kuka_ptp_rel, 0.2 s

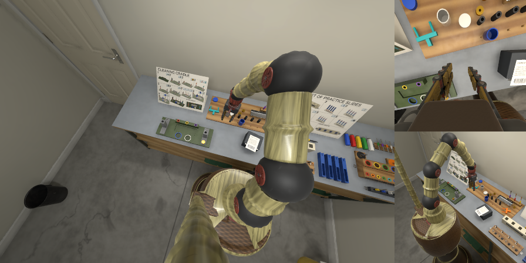R joints -16 23 31 98 1 30 24, 541 146 162, -1 0 -100, -17 -99 0, 43. Torso joints 404. Base. Camera 34 212 1011, 37 12 -92, 31 -95 0

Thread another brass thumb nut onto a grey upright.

PTP_REL {A1 3.87, A2 4.15, A3 -1.77, A4 -5.45, A5 0.02, A6 2.94, A7 -5.60}
